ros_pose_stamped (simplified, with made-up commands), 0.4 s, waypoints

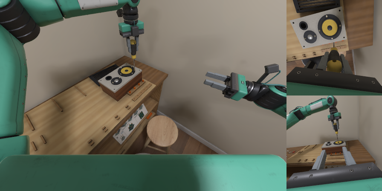R 448 -283 268, 50 87 0, 87 -50 0, 48. L 667 53 292, 0 0 -100, 49 -87 0, 33. Base. Head 0 50. Camera 131 -2 539, 63 0 -77, 0 -100 0
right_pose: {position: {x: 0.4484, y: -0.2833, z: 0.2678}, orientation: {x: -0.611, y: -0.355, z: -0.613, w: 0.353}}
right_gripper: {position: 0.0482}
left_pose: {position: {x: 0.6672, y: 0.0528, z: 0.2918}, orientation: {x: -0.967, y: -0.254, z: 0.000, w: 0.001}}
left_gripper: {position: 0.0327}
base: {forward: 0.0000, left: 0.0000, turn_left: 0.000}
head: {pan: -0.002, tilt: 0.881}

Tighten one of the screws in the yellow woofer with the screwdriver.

right_pose: {position: {x: 0.4482, y: -0.2833, z: 0.2679}, orientation: {x: -0.611, y: -0.355, z: -0.613, w: 0.353}}
left_pose: {position: {x: 0.6677, y: 0.0536, z: 0.2918}, orientation: {x: -0.878, y: -0.478, z: -0.003, w: 0.001}}
left_gripper: {position: 0.0000}
